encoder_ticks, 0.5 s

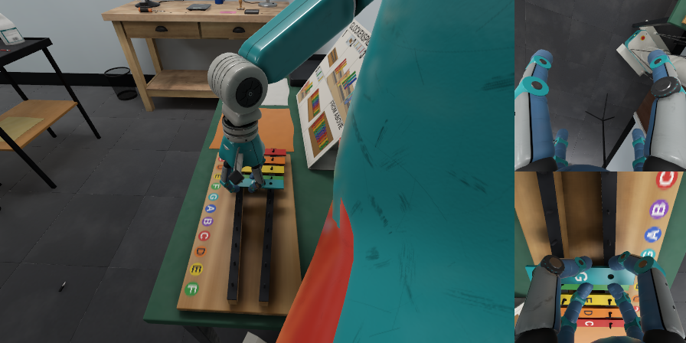R joints 32 65 -73 113 52 -64 79, 301 -336 71, 0 -2 -100, 95 -30 0, 31, tips 0 -22 122, 22 0 122, 0 22 121, -22 0 122. L joints 85 58 -52 88 -82 111 -40, 485 271 509, 0 -1 -100, 0 -100 1, 126, tips 0 73 123, 73 0 123, 0 -73 123, -73 0 123. Torso joints 647. Base. Head -60 45. Camera 117 -71 424, 35 -61 -71, -87 -50 0
2414,2789,1212,3335,2645,1315,2948,31,0,-22,122,22,0,122,0,22,121,-22,0,122,3015,2711,1453,3047,1112,3315,1594,126,0,73,123,73,0,123,0,-73,123,-73,0,123,647,0,0,2048,1365,2559

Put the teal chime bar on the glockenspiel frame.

2407,2778,1209,3317,2638,1323,2943,16,0,-4,113,-2,-2,109,0,-1,109,4,-2,108,3015,2711,1453,3047,1112,3315,1594,126,0,73,123,73,0,123,0,-73,123,-73,0,123,647,0,0,2048,1365,2558
